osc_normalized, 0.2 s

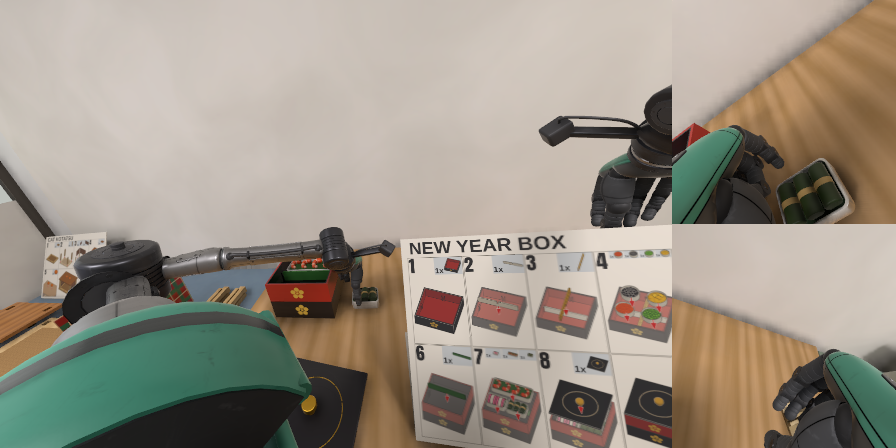R 657 135 237, 7 2 -100, 95 31 8, 18, tips 15 30 124, 20 63 125, 3 63 126, -13 63 122, -28 66 110. L 402 486 45, 4 -2 -100, -65 -76 -1, 48, tips 15 -4 124, 15 -90 126, 7 -44 74, -10 -40 66, -22 -39 60. Base. Head 57 17. Camera 140 79 449, 45 80 -39, 83 -54 -16

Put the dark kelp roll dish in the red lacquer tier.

[0.000, 0.000, 0.000, 0.000, 0.000, 0.000, 0.63, 0.000, 0.000, 0.000, 0.000, 0.000, 0.000, 0.000, 0.000, 0.000, 0.000, 0.000, 0.000, 0.000, 0.000, 0.000, -0.002, -0.001, -0.061, 0.000, 0.000, 0.000, 0.22, 0.006, -0.047, -0.005, 0.006, 0.038, 0.000, 0.000, 0.000, -0.013, 0.005, 0.000, -0.013, 0.005, -0.006, -0.013, 0.000, 0.000, 0.000, 0.000, 0.000]
